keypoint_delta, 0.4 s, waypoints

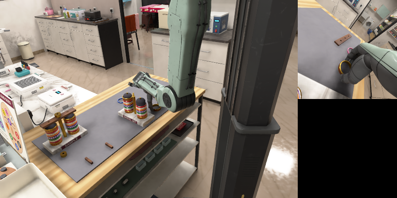R -5 691 1074, 0 100 1, 66 -1 75, 54, tips 20 19 149, 28 92 150, 5 91 150, -16 86 146. Base. Camera 723, -4 51 86, 100 7 0

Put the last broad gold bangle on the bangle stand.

R499451497509501512490501489t501506500i500496500m500497500r500500500
